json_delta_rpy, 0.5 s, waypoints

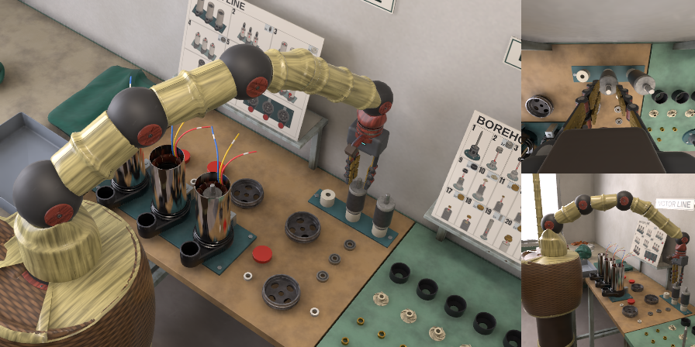R 752 -305 164, 0 0 -100, 3 -100 0, 34. Base. Camera -481 -851 1594, 56 39 -73, 60 -80 4

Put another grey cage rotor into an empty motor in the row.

{"arm": {"position": {"x": 0.5, "y": 0.3, "z": -0.2}, "grip": 0.00}}
